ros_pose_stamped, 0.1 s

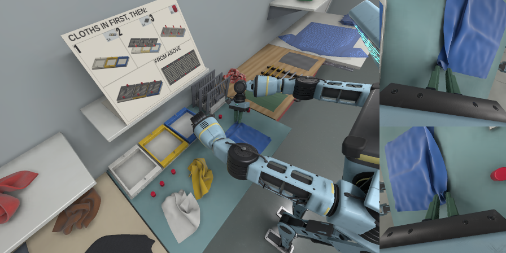R 606 -56 28, -29 37 -88, 95 0 -31, 17. L 602 159 28, -31 -26 -92, -95 0 32, 16. Base. Camera 280 601 821, 50 -41 -76, -71 -69 -9
right_pose: {position: {x: 0.6060, y: -0.0557, z: 0.0277}, orientation: {x: -0.706, y: -0.666, z: -0.023, w: 0.240}}
right_gripper: {position: 0.0166}
left_pose: {position: {x: 0.6020, y: 0.1595, z: 0.0283}, orientation: {x: 0.708, y: -0.675, z: -0.025, w: 0.204}}
left_gripper: {position: 0.0158}
base: {forward: 0.0000, left: 0.0000, turn_left: 0.000}

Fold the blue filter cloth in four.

right_pose: {position: {x: 0.6060, y: -0.0555, z: 0.0288}, orientation: {x: -0.706, y: -0.666, z: -0.023, w: 0.240}}
left_pose: {position: {x: 0.6029, y: 0.1596, z: 0.0292}, orientation: {x: 0.708, y: -0.675, z: -0.025, w: 0.204}}
base: {forward: -0.0002, left: 0.0002, turn_left: 0.000}
